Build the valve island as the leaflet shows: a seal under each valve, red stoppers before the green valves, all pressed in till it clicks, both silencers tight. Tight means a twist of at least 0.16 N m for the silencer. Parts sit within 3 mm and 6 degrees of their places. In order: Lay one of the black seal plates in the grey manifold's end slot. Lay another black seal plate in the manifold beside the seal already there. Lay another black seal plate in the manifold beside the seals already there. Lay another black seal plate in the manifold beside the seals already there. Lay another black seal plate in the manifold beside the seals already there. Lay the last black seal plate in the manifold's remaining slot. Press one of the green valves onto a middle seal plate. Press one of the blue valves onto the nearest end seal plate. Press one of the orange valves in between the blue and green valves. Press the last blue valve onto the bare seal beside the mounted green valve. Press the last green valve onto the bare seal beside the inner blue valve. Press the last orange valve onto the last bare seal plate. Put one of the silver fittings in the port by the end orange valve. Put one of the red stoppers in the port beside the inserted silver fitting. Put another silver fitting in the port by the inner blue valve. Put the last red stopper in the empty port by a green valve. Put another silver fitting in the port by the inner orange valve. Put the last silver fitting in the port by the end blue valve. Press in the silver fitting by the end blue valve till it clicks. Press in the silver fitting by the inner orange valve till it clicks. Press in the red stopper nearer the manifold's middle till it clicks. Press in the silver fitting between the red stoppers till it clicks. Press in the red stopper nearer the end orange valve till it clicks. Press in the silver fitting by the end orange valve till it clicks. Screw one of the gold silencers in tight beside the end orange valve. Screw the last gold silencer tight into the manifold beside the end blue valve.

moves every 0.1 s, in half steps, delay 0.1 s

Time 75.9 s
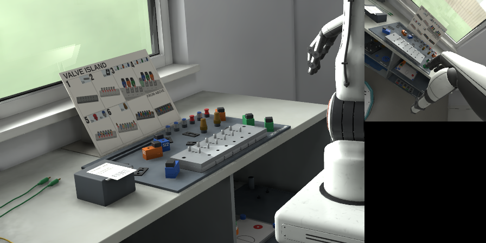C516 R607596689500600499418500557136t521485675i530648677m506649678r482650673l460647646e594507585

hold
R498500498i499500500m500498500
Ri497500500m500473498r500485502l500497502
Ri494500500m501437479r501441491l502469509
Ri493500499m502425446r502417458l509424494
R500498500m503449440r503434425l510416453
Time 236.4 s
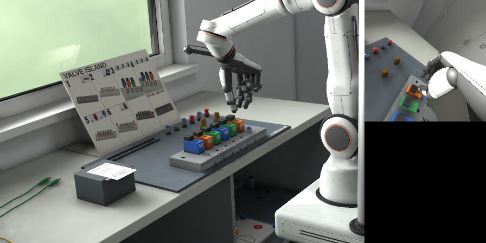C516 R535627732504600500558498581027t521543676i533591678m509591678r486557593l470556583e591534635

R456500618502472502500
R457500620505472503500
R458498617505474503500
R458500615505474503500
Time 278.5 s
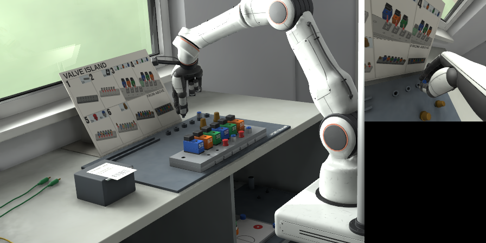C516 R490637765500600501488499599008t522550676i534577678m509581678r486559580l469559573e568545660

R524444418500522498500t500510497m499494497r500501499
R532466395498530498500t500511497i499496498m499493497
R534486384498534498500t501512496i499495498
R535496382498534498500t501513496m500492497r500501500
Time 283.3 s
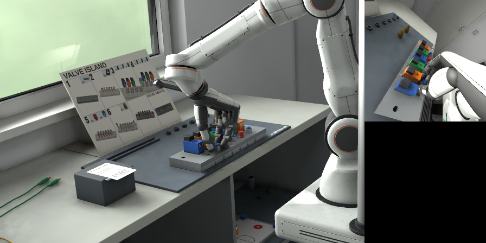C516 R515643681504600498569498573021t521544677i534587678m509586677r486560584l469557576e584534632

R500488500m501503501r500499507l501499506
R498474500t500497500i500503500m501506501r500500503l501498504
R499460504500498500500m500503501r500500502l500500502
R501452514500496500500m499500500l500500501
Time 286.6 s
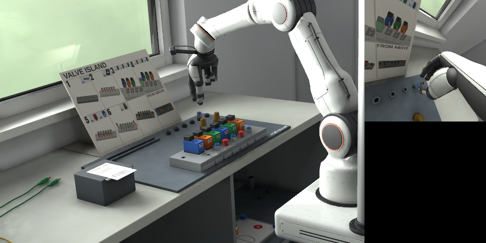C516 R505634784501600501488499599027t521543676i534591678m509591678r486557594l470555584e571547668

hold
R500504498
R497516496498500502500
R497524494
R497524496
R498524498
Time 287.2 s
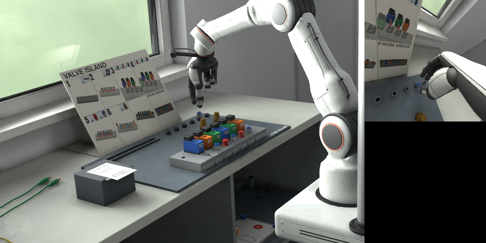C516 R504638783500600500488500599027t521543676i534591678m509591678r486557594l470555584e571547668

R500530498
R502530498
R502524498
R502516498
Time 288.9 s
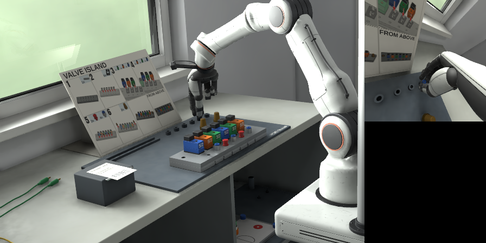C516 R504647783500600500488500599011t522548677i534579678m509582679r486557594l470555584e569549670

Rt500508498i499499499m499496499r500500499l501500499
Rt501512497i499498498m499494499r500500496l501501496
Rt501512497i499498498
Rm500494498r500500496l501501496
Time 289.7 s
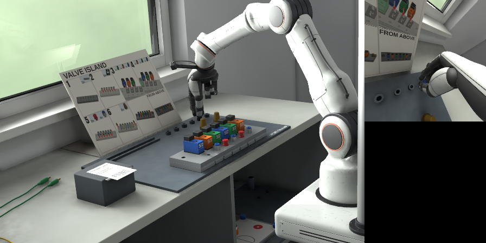C516 R504647783500600500488500599007t522550676i534577677m509581679r486557587l470557578e569549670

R502494498
R502482498i499497499r499501496l500501497
R502464498
R500442498
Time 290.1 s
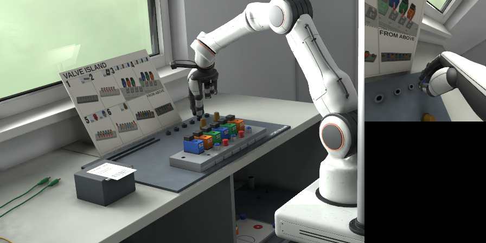C516 R504646783500600500488500599007t522550677i534577677m509581678r486558582l470558574e570549670

R501430494500502500500r500502499l500501499
R502422467500508500500
R503424436500514498500i499496499m500493497r500502499
R503446402500520498500t500509497
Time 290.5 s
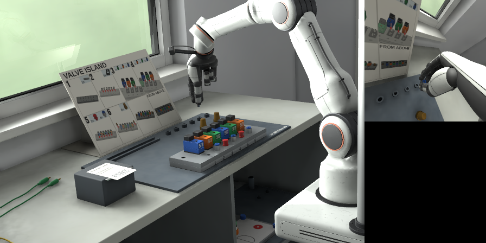C516 R504632780499600500491500600007t522550677i534577677m509581678r486560580l469560572e572545665

R504472379498526498500t500511497
R504490367498530498500t500512496i498495498m499492496
R504498367498530498500t500513496
R504502365497530496500
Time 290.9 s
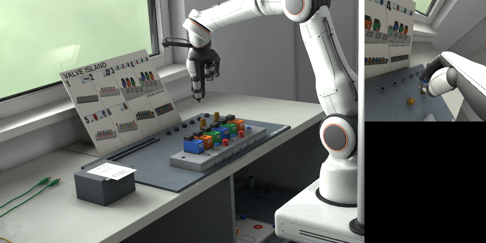C516 R505624753499600502512498599007t522551676i533577678m509581678r486561580l469560572e580537646

R506500367495528497500
R505500369495528497500
R505500369495530497500
R504502367495530497500
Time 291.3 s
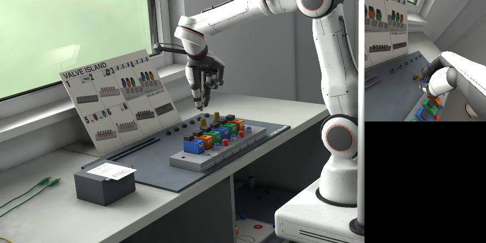C516 R506624728499600502531498595007t522551676i533577678m508581678r486561580l469560572e584535638

R507502369495528497500
R506502367493530497500
R504504367493530497500
R504512377495528497500
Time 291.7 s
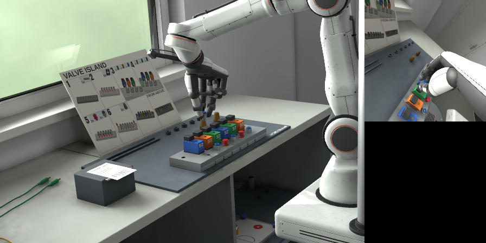C516 R507624700500600503551498586007t522551676i533577678m508581678r486561580l469560572e588534632

R505522391496524499500
R505538416494518499500
R505552440493514497500
R504556465
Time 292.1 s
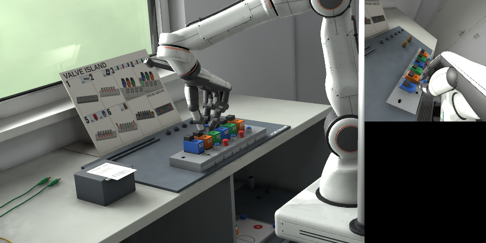C516 R507628677500600503566498575007t522551676i533577678m508581678r486561580l469560572e587534630

R501548486
R501528496t499512496i499495498m500492497
R502508500
hold
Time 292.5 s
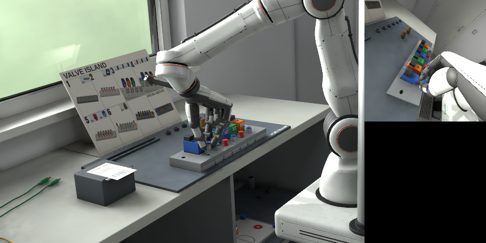C516 R508638672502600501568498573007t522551676i533577678m509581678r486561580l469560572e582535631

Rt499508497i500497499m500494497
hold
hold
R502500502
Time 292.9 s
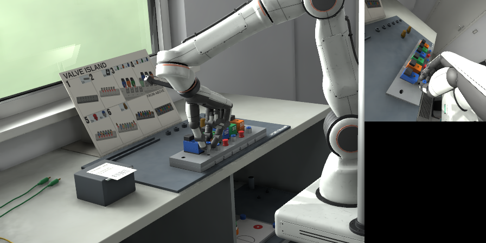C516 R508638672502600500568499573007t521550676i534577677m509581678r486561580l469560572e583534631

R503500504
hold
hold
hold
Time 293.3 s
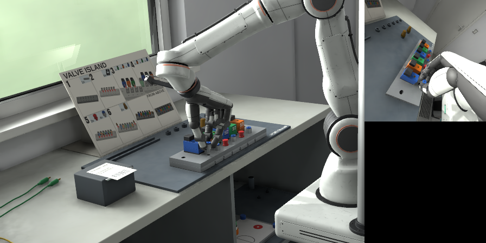C516 R508638672502600500568499573007t521550676i534577677m509581678r486561580l469560572e583534631

R500504502500502498500
R498510502
R498512502498502498500
R502510502
R502508502500500500500
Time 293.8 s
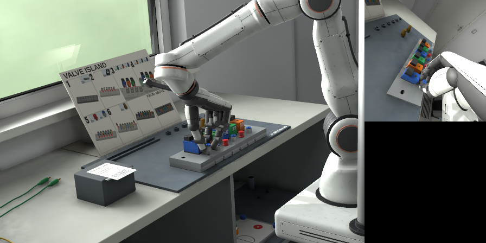C516 R508640673503600499569498572007t521550676i534577677m509581678r486561580l469560572e580535631

R502508502
hold
R502500500
hold
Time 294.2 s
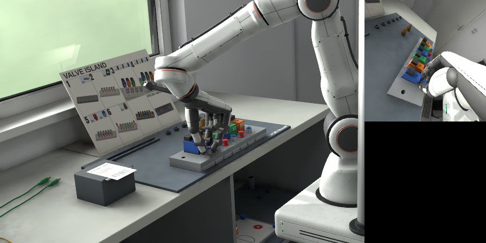C516 R508642673503600499569498572007t521550676i534577677m509581678r486561580l469560572e580535631

hold
R502504502
R502506502t499507498i499498499m500495498
R502506500t500502500i500499500m500498500
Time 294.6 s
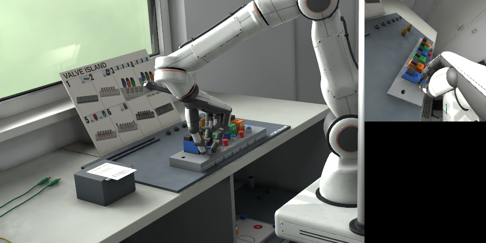C516 R508642673503600499569498572007t521550676i534577677m509581678r486561580l469560572e579535631

Rt500499500i500501500m500501500
Rt500499500i500501500m500501500
Rt500498500i500502500m500502500
Rt500498500i500503500m500503500
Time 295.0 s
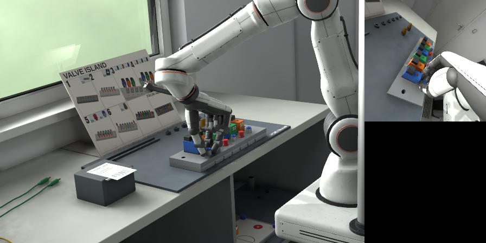C516 R508643673503600499569498572010t521548676i534578678m509582678r486561580l469560572e579535631

Rt500497500i500504500m500504500
Rt500498500i500504500m500504500
Rt500501500i500502500m500504500
hold
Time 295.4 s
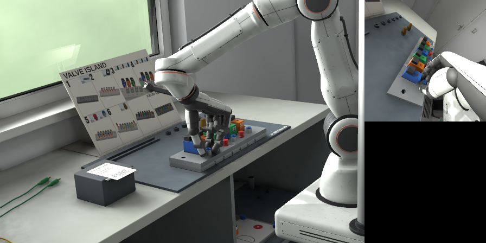C516 R508643672503600499569498572017t521546676i534582677m509585678r486561580l469560572e579535631

R502496502
R500486500
R498474500
R500468498i500503500r500499502l500499502
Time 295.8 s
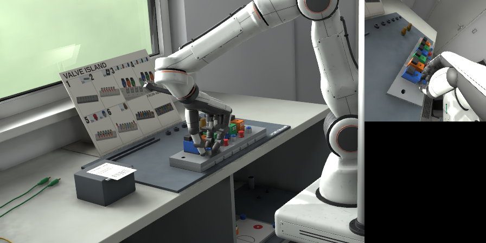C516 R508642672503600499569498572017t521547676i534583677m509588678r486561580l469560572e580535631

R502466500t500499500i500504500l501497504
R502460500m500499500r500497508l502496505
R502456502r500499506l500499505
R502472502r500499504l500499504
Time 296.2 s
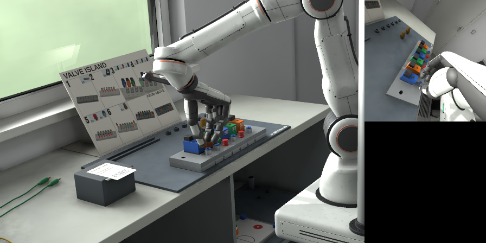C516 R507634672503600499569498572019t521547676i534586677m509588678r486559584l470557576e582535631

Rr500500503
R500500500r500500503l501500502
Rr500500503l501500502
Ri500502501l501500502
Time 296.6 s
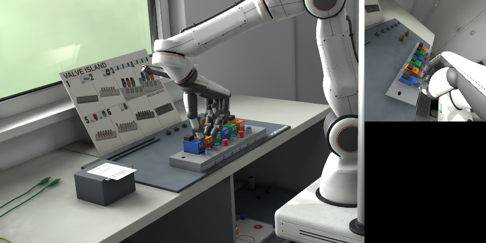C516 R507631672503600499569498572019t521546676i534587677m509587678r486558589l469556580e583534631

Rt520507500i502520503m500508503r500500503
Rt554530488i504559498m501539508r499498522l500498509
Rt567555467i503585481m500583498r495533568l495509542
Rt546571447i501583463m498598478r489605568l482555563
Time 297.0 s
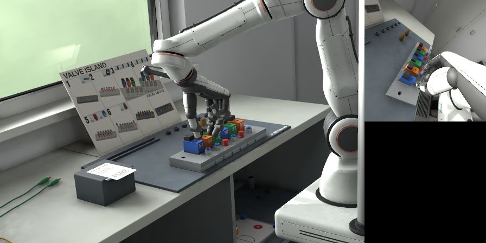C516 R507631672503600499569498572031t549556675i537615681m509602683r486556599l470555585e583534631

Rt502572440i499548470m496578465r490645514l468605533
Rt488544462i500521483l479598496
Rt492515487i500509491m499515487r500533482l495551480
Rt505494504i495490510m500497502r501500500l501516488
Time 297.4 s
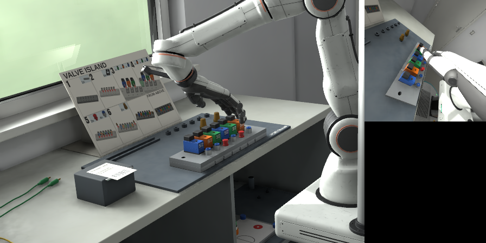C516 R507631672503600500569498572039t588643607i537697645m506710654r475697647l442654638e583534631

Rt497479515i487448534m499438528r502468520l502497503
Rt480462519i488401538m500373506r506398515l509446520
Rt460448510i493397519m503370449r509369464l521397494
Rt444443493i500426499m504426434r508407428l522405452
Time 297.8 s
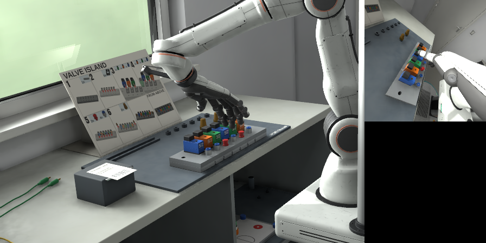C516 R507631672503600499569498572000t588622622i525643678m505636678r478649669l446649641e583534631

Rt449443489i502464494m502481460r503469440l505451442
Rt453444487i500487497r501497477l508492466
Rt457447487i499493498m500500492r500500493
R504500501t455444484i500491497m500499497l502501496
